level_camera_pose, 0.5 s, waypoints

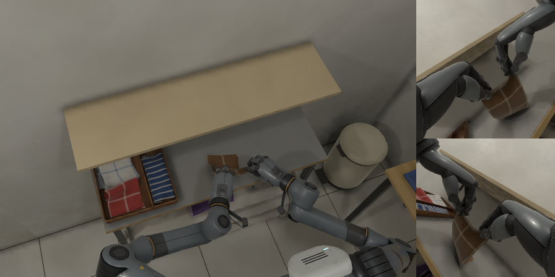R 186 1338 612, -51 74 44, -56 -67 49, 0, tips 16 39 125, 24 51 125, 6 52 126, -13 48 121. L 103 1339 586, 8 75 66, -10 66 -74, 0, tips 16 -39 125, 24 -53 126, 6 -55 127, -13 -48 121. Base. Camera 1501, 2 88 48, 100 -3 0
R546834403449574544444433549000t500500500i500500500m500500500r500500500 L526835396508575566490566426000t500500500i500500500m500500500r500500500 B500500500

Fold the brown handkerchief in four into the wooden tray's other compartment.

R538820399448574542442433547000t504525490i499486494m500493497 L517820392507575566491566426000t503473490i499515494m500510495r499499500
